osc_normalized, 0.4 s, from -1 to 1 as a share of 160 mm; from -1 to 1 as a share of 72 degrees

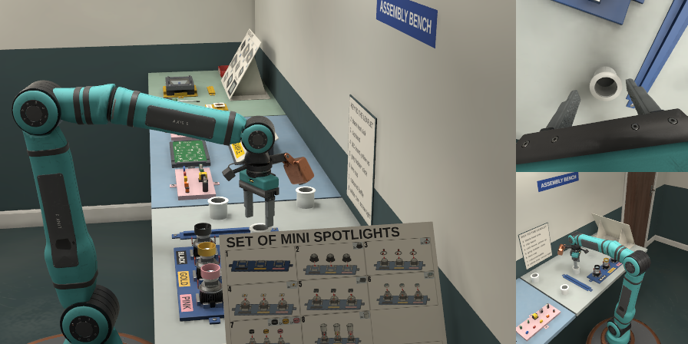R 515 -113 83, 0 -1 -100, -42 91 -1, 76. Base. Camera 118 -1952 858, 20 92 -33, 98 -21 -1

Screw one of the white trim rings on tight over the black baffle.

[0.012, 0.019, -0.006, 0.002, 0.002, 0.003, -0.38, 0.000, 0.000, 0.000]
